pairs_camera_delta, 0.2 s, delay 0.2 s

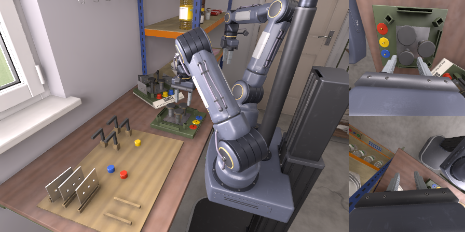R 295 -315 1178, -2 84 54, 29 52 -80, 40. L 44 -75 1054, -2 84 54, -90 -25 36, 56. Base. Camera 1482, 2 -84 -54

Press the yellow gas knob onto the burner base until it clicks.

R: position x=+0 y=+0 z=+0 | L: position x=-54 y=+25 z=-48 rotation rx=+0.0 ry=-1.5 rz=-1.0 | base forward=+0 left=+0 turn_left=+0.0
